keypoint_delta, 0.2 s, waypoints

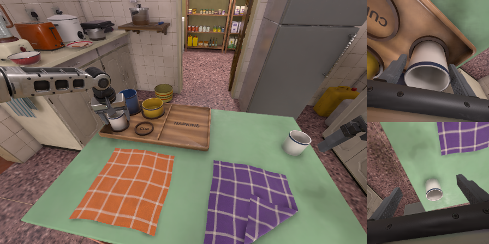R 395 272 204, 1 98 22, -98 -3 20, 107. L -288 404 472, -5 98 19, -96 0 -28, 79. Base. Camera 452, 0 67 75, 100 0 0

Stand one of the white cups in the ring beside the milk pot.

R506516519497490545503488525 L500487500500500500500500500 B500500500
